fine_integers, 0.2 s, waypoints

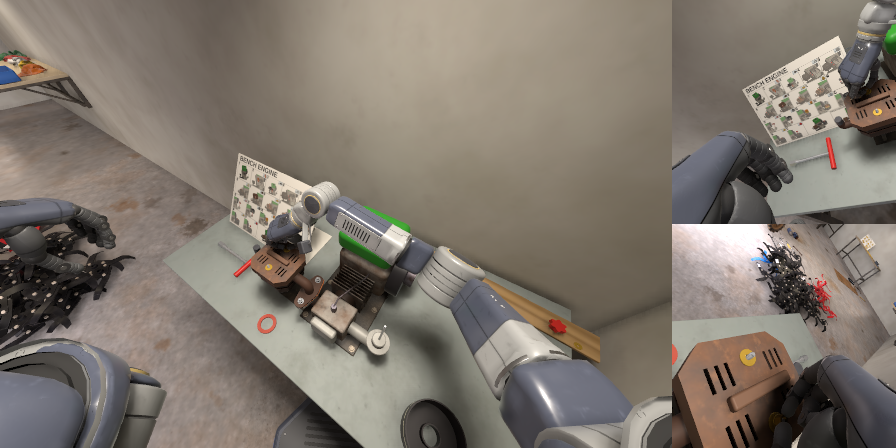R 497 184 188, 14 0 -99, -2 100 0, 0, tips 18 36 105, 19 57 106, 7 43 71, -10 41 63, -21 40 57. L 297 436 412, 0 -1 -100, -99 17 0, 35, tips 15 -22 124, 21 -72 126, 4 -72 125, -13 -73 121, -28 -74 110. Base. Head 5 47. Camera 113 9 721, 68 5 -73, 8 -100 0
49742,18447,18782,-366,29985,-1,0,1768,3606,10505,1865,5728,10649,669,4332,7094,-984,4083,6324,-2148,3966,5716,29731,43589,41223,20209,-23976,62,3524,1473,-2181,12414,2106,-7221,12564,428,-7189,12519,-1274,-7292,12137,-2790,-7439,10967,0,0,0,803,8206

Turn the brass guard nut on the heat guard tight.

49645,18249,18708,4720,29640,-381,0,1843,4186,10281,1965,5128,10449,669,4332,6794,-984,4083,6024,-2048,4066,5516,29681,43571,41240,20218,-23986,48,3525,1498,-2138,12491,2102,-7214,12565,432,-7153,12541,-1272,-7297,12134,-2853,-7367,10948,-1,-4,2,798,8206
